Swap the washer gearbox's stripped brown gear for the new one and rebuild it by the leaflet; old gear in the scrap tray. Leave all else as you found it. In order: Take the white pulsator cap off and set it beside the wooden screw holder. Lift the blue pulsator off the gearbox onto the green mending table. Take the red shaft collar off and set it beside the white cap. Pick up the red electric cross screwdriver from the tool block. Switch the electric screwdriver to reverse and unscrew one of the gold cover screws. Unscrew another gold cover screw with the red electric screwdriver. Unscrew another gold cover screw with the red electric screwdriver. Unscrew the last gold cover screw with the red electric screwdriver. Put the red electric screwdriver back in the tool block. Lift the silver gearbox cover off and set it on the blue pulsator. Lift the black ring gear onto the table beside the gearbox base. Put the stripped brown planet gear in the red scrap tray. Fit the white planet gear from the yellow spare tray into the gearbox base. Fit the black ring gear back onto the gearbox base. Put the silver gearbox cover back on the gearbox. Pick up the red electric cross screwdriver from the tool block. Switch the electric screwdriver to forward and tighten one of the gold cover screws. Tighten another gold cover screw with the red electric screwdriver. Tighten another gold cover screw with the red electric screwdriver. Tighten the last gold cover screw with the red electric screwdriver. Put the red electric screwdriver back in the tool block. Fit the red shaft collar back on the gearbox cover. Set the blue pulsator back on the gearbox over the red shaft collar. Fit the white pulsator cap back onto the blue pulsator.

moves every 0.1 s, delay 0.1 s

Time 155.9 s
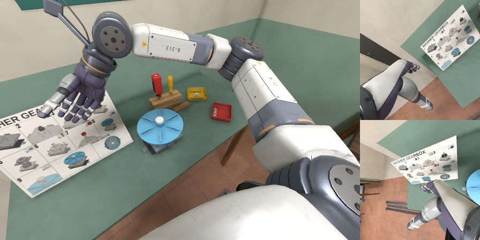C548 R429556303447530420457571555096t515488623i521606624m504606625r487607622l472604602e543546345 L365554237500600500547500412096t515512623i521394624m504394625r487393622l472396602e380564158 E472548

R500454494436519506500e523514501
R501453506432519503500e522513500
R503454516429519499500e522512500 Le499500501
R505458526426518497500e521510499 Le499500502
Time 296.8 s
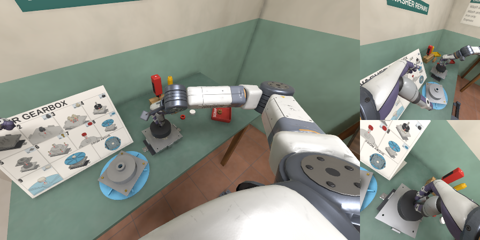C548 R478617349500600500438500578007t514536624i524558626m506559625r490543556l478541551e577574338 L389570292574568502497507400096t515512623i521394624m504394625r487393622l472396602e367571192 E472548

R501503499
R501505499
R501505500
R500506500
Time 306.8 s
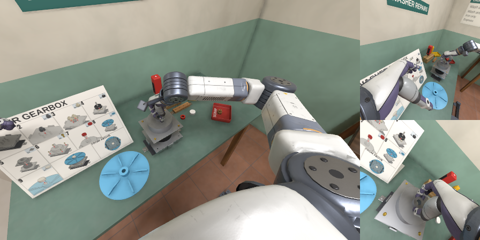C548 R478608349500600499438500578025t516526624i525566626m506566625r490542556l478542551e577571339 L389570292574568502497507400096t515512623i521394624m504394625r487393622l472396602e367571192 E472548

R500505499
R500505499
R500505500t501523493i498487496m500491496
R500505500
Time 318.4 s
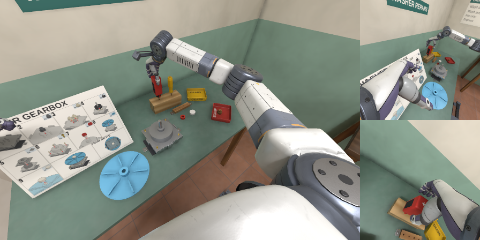C548 R467600408500600500446500584069t515505624i521588625m504592625r487591622l473592608e550565345 L389570292574568502497507400096t515512623i521394624m504394625r487393622l472396602e367571192 E472548

R500522500m500495500r500495500l500493501
R500515500t500505500i500495500m500495500r500495500l500496500
Rt500504500i500495500m500495500r500495500l500496500
Rt500504500i500495500m500495500r500495500
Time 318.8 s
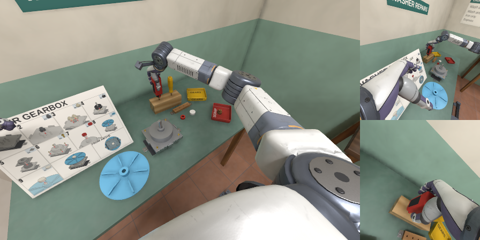C548 R467608408500600500446500584058t515511624i521583625m504585625r488585622l473583609e551569344 L389570292574568502497507400096t515512623i521394624m504394625r487393622l472396602e367571192 E472548

Rt500504500i500495500m500495500r500495500l500496500
Rt500504500i500495500m500495500r500495500l500496500
Rt500504500i500495500m500495500r500495500l500496500
Rt500504500i500495500m500495500r500495500l500496500
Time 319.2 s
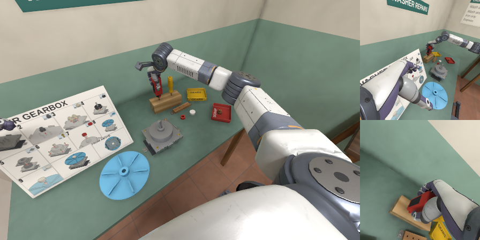C548 R467609408500600500446500584047t515516624i521577625m504579625r488578622l473578609e551569344 L389570292574568502497507400096t515512623i521394624m504394625r487393622l472396602e367571192 E472548

Rt500503500i500495500m500495500r500495500l500496500
Rt500504500i500499500m500495500r500495500l500496500
Rt500499500m500495500r500495500l500495500
Rt500501500i500498500m499500500r500499500
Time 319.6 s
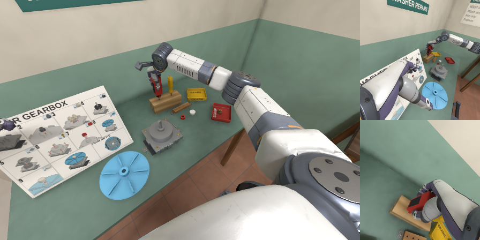C548 R467608408500600500446500584040t515518624i521573626m504573625r488573622l472573609e551569344 L389570292574568502497507400096t515512623i521394624m504394625r487393622l472396602e367571192 E472548

Rt501515497i500491498m500497499r500498499
Rt502528493i500485496m500495498r500497499
Rt503535489i500482495m501492497r500495499
Rm500492497
Ri499480495m500490497l500499500
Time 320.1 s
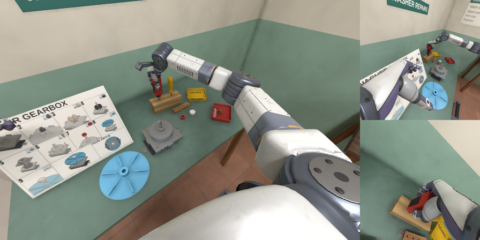C548 R467609408500600500446500584036t516520624i521572625m504572625r487572622l472569609e551569344 L389570292574568502497507400096t515512623i521394624m504394625r487393622l472396602e367571192 E472548

hold
Rt502533489
R500498500e501495501
R500486500
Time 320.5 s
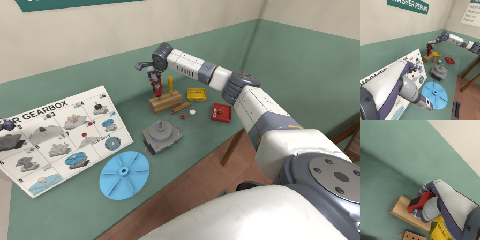C548 R467608408500600500446500584036t516521624i521572626m504572625r487571622l472568609e551569344 L389570292574568502497507400096t515512623i521394624m504394625r487393622l472396602e367571192 E472548

R500472500
R500457500
R500452497 L502501499
R501453486 L511507503501498496500
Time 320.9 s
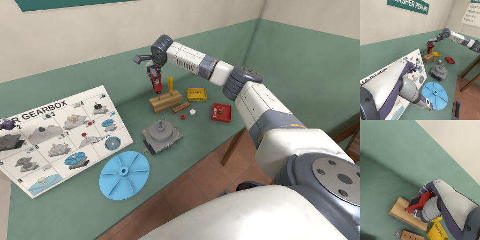C548 R467600408500600500446500584036t516521624i521572626m503572625r487571622l472568609e551565345 L389570292574568502497507400096t515512623i521394624m504394625r487393622l472396602e367571192 E472548

R502460473500501500500t501533489r501495499 L523514507501495492500
R503469458e517487500 L536522511502492488500
R504476449500502500500 L544526514502491485500
R505482444 L548529515502490484500
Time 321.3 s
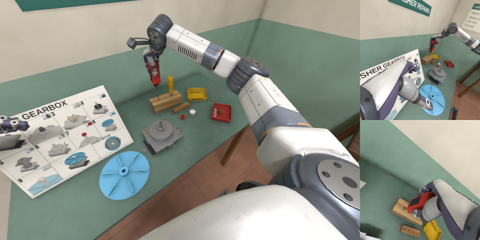C548 R468584399500600500447500585036t516521624i521572626m503572625r487571622l472568609e554558345 L397574294579561508503508400096t515512623i521394624m504394625r487393622l472396602e368572189 E472548

R504482444499502500500 L549529516502490483500e505511493
R504483444 L549530516503489483500e506516497
R504482443499502500500 L549531516503489483500
R504483442500502499500t500533489m501491497 L549531515502489484500
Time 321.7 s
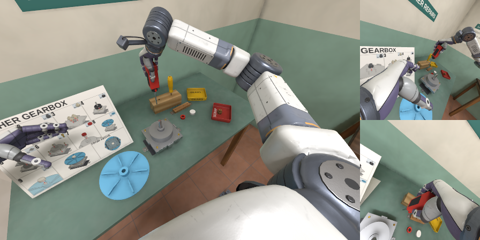C548 R469577377499600500449499586036t516521624i521572626m503572625r488571622l472568609e561556345 L416585301589542520518508402096t515512623i521394624m504394625r487393622l472396602e370578186 E472548

R504483444500502499500 L549529515502490484500
R503486449 L544526514502491486500
R503490456499501500500 L539523513502492487500
R502496459499501500500 L535520512502492488500
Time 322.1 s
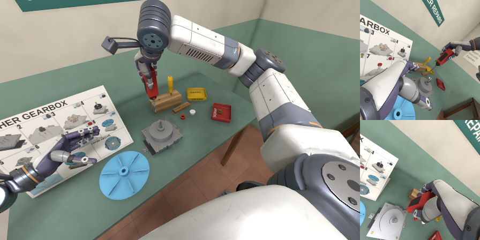C548 R471571356500600501451499587036t515521624i521572626m504572625r488571622l472568609e561553345 L435596308592521533533506406096t515512623i521394624m504394625r487393622l472396602e373589191 E472548

R502512459e495500501 L534520511502491486500e499506528
R503528458499501499500e495507501 L534520511502490486500e506518528
R503539459499502499500e497506500 L540522515501493490500e512527535
R503540462 L544520518
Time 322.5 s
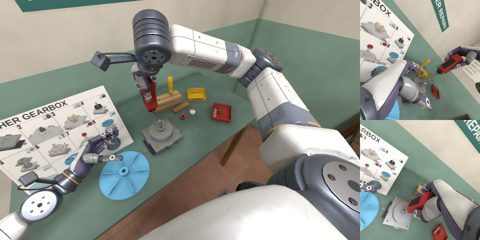C548 R472575340500600500452500588036t515521624i521572626m504572625r488571622l472568609e559553345 L448603313590504544544501410096t515512623i521394624m504394625r487393622l472396602e374594201 E472548

R502535472e496506501 L540514518
R502527481e495509500 L530510515
R501514490e498504500 L517504508
R500505495500500500500e498503500 L506501503
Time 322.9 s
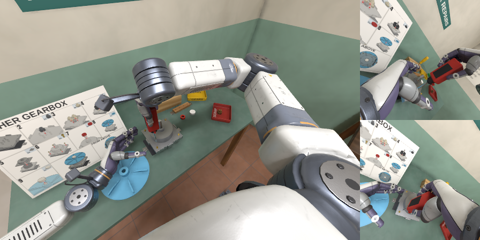C548 R473589328500600500454500589036t515521624i521572626m504572625r488571622l472568609e557557345 L463608319589500546546500411096t515512623i521394624m504394625r487393622l472396602e378601215 E472548

Re500498500
hold
hold
hold
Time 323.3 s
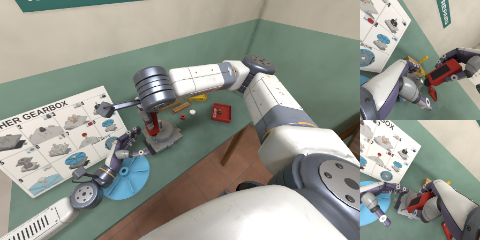C548 R473591327500600500454500589036t515521624i521572626m504572625r488571622l472568609e557557345 L465609320589500546546500411096t515512623i521394624m504394625r487393622l472396602e379602217 E472548

hold
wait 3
L510501505500501500500
L519501509500502500500
L525501512
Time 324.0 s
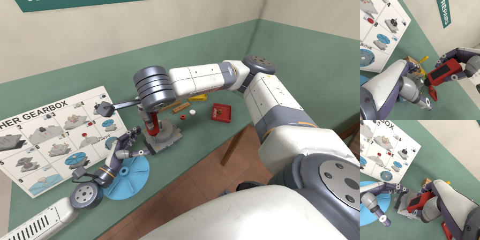C548 R473591327500600500454500589036t515521624i521572626m504572625r488571622l472568609e557557345 L466609321589500546546500411096t515512623i521394624m504394625r487393622l472396602e379602218 E472548

L523502511500502500500
L517501505
L510500499
L505500494
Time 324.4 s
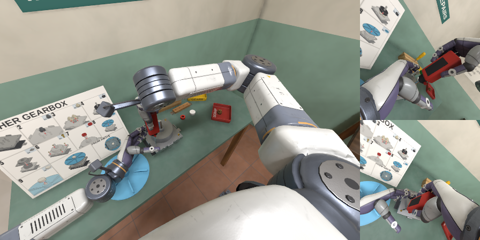C548 R473591327500600500454500589036t515521624i521572626m504572625r488571622l472568609e557557345 L475610324590500543543500410096t515512623i521394624m504394625r487393622l472396602e382605226 E472548

L504500493
Rt499533489 L503500493
L504500493
L504500492
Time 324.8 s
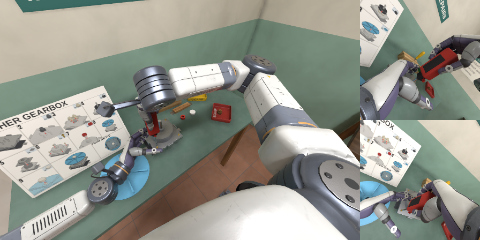C548 R473591327500600500453500589036t515521624i521572626m504572625r488571622l472568609e557557345 L476610322590500544544500410096t515512623i521393624m504394625r487393622l472396602e383605226 E472548

L503500493i500503501
L498500500i500504501
L493500508
L485500507i500502501
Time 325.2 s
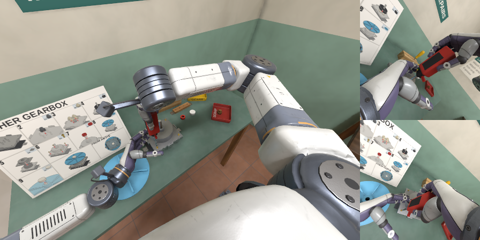C548 R473591327500600500454500589036t514521624i521571626m504572625r488572622l472568609e557557345 L477610320590500544544500410096t515512623i521393624m504394625r487393622l472396602e383605226 E472548

L477500499i500499500
Rt502533489 L465500488
L455498480
L450494478500501502500
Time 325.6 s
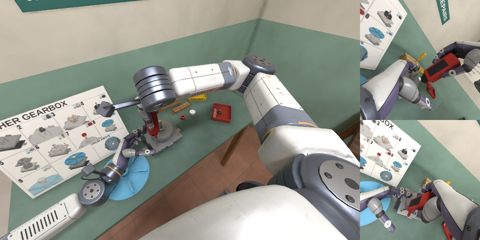C548 R473591327500600500454500589036t514521624i521571626m504572625r488572622l472568609e557557345 L469610320590500543543500410096t515512623i521395624m504394625r487393622l472396602e380603219 E472548

L451489479500503504500
R500499501499500499500 L456484484499505507500
L461482487498506510500e500495464
R499498501499500499500 L462477488498507513500e497489474
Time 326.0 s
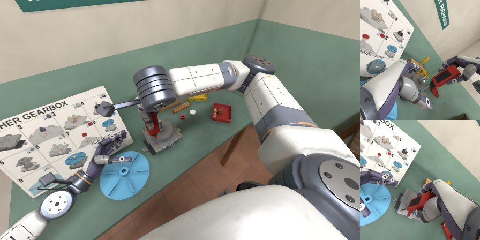C548 R473591328500600500454501589036t514521624i521571626m504572625r488572622l472568609e557557345 L450606313591505540540502409096t515512623i521396625m504394625r487393622l472396602e377600199 E472548

L458472487499508515500e493481478
L453469485499509516500e490473481
L451468484498510516500e488469486
L451466484498510516500
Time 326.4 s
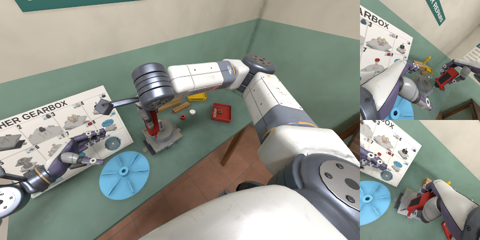C548 R473591328501600499453502588036t514521624i521571626m504572625r488572622l472568609e556557345 L434597307592524531530506405096t515512623i521396625m504394625r487393622l472396602e375593190 E472548

Rt503533489r500494498 L451467484498510516500
L452468484499510515500
L452468484498510515500
L452468484498509516500
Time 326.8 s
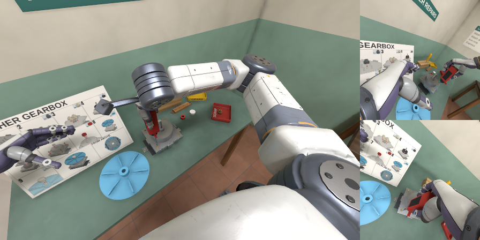C548 R473591328501600499454502589036t515521624i521571626m504572625r487572622l472568609e556557345 L414585301588544518516508402096t515512623i521396625m504394625r487393622l472396602e371581187 E472548

L452469484498509516500
L457472486498509515500
L464477488498508512500
L475484492499505509500
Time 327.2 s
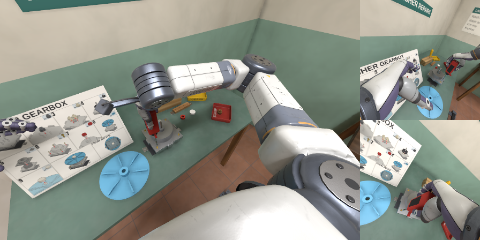C548 R473591328501600499454502589036t515521624i521571626m504572625r487571622l472568609e556557345 L396574294579562507502508400096t515512623i521396625m504394625r487393622l472396602e368575190 E472548

L487492496
hold
L501500499
hold
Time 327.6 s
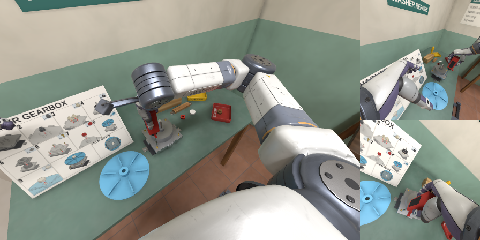C548 R473591328501600499454502589036t515521624i521571626m504572625r487571622l472568609e556557345 L389570292574568503497507400096t515512623i521396625m504394625r487393622l472396602e367574193 E472548

hold
R499500499 L500500500
R499501498
R499505498
R500508499
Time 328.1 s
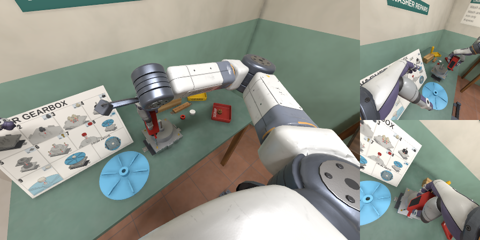C548 R472591327501600499454502589036t515521624i521571626m504572625r487571622l472568609e556557345 L389570292574568503497507400096t515512623i521396625m504394625r487393622l472396602e367574193 E472548

R500508500
R500504500
R500501500
hold
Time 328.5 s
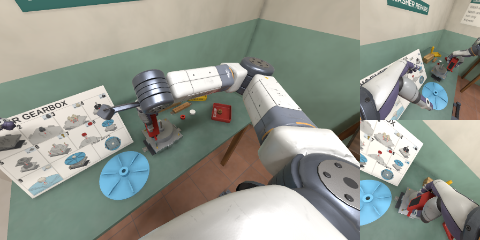C548 R472594327501600499454502589036t515521624i521571626m504572625r487571622l472568609e556559345 L389570292574568503497507400096t515512623i521396625m504394625r487393622l472396602e367574193 E472548

hold
R500501500
R500503500
R500504500
R500505500
R500506500499501499500
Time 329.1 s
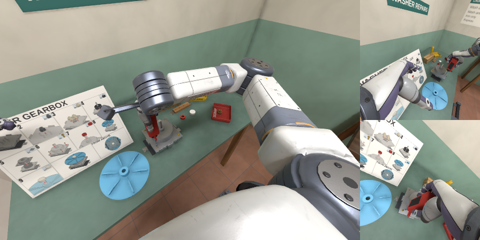C548 R472594328501600499454501589036t515521624i521571626m504572625r487571621l472568609e556559346 L389570292574568503497507400096t515512623i521396625m504394625r487393622l472396602e367574194 E472548

hold
hold
R501505500
R501506500
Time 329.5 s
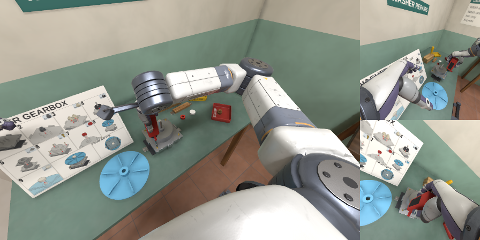C548 R472595328501600498454502589036t515521624i521571626m504572625r487571621l472568609e556559346 L389570292574568503497507400096t515512623i521396625m504394625r487393622l472396602e367574193 E472548

hold
hold
hold
R501506500
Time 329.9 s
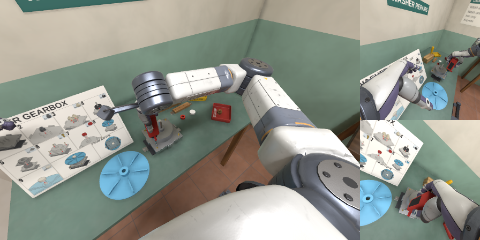C548 R472595328501600499454502589036t515521624i521571626m504572625r487571621l472568609e556559346 L389570292574568503497507400096t515512623i521396625m504394625r487393622l472396602e367574194 E472548

hold
R501506500500501500500
hold
hold
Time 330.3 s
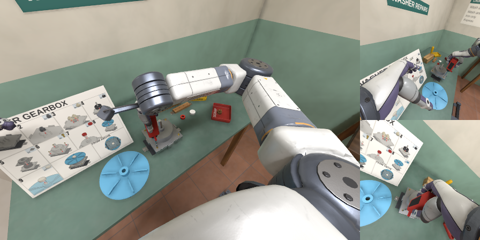C548 R472595328501600499455501589036t515521624i521571626m504572625r487571621l472568609e556560346 L389570292574568503497507400096t515512623i521396625m504394625r487393622l472396602e367574194 E472548

R501506500499500499500m500492498r501496499
hold
hold
R501506500
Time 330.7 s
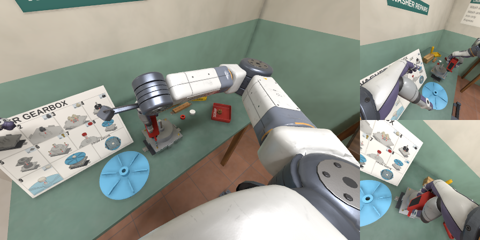C548 R472595328501600499455502589036t515521624i521571626m504572625r488572621l472568609e556560346 L389570292574568503497507400096t515512623i521396625m504394625r487393622l472396602e367574194 E472548

hold
R501506500
hold
hold
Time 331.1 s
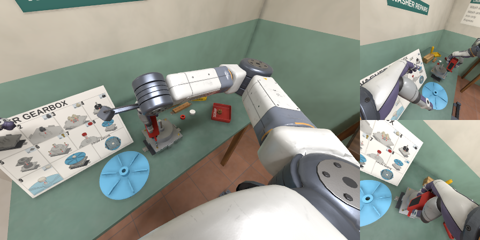C548 R472595328501600499455501589036t515521624i521571626m504572625r488572621l472568609e556560346 L389570292574568503497507400096t515512623i521396625m504394625r487393622l472396602e367574194 E472548

hold
hold
hold
hold
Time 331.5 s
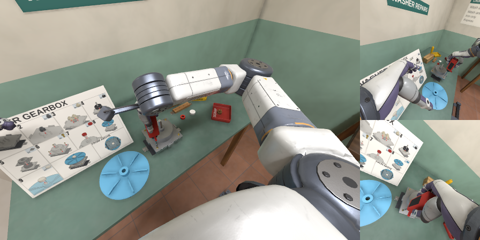C548 R472595328501600499455502589036t515521624i521572626m504572625r488572621l472568609e556560346 L389570292574568503497507400096t515512623i521396625m504394625r487393622l472396602e367574194 E472548

hold
R500506500
hold
hold
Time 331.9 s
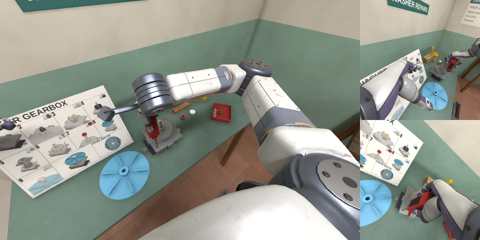C548 R472595328501600499455501589036t515521624i521572626m504572625r488572621l472568609e556560346 L389570292574568503497507400096t515512623i521396625m504394625r487393622l472396602e367574194 E472548

R501506500499501499500
hold
R501507500
hold
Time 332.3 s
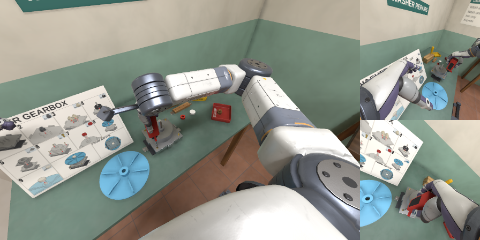C548 R472596328501600499456502590036t515521624i521572626m504572625r488572621l472568609e555560346 L389570292574568503497507400096t515512623i521396625m504394625r487393622l472396602e367574194 E472548

R501506500
hold
hold
R501506500500501500500
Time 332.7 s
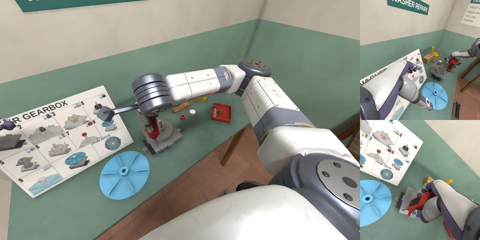C548 R472596328501600499456502590036t515521624i521572626m504572625r488572621l472568609e555560346 L389570292574568503497507400096t515512623i521396625m504394625r487393622l472396602e367574194 E472548

R501507500
hold
R501506500499500499500
hold
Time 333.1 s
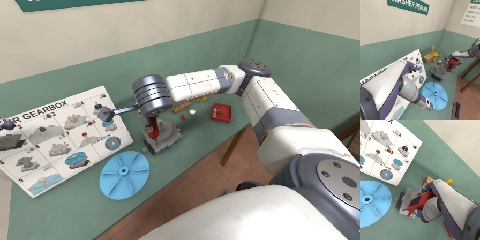C548 R472596328500600499456501590036t515521624i521572626m504572625r488572621l472568609e555560346 L389570292574568503497507400096t515512623i521396625m504394625r487393622l472396602e367574194 E472548

hold
R501506500
hold
R501506500
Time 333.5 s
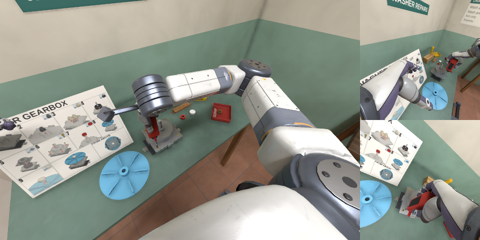C548 R472596328501600499456501590036t515521624i521572626m504572625r488572621l472568609e555560346 L389570292574568503497507400096t515512623i521396625m504394625r487393622l472396602e367574194 E472548

R501506500499501499500
R501507500
hold
Rt508533490m501491498r500494499
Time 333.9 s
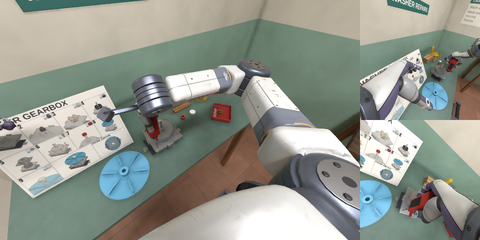C548 R472596328501600499456501590036t509520623i521570625m504573625r488575622l472568609e555560346 L389570292574568503497507400096t515512623i521396625m504394625r487393622l472396602e367574194 E472548

R502506501
R500499501500500500500t516535490i499485496r499493499
Rt521536490i499488496m499491498
R500500501t523536489
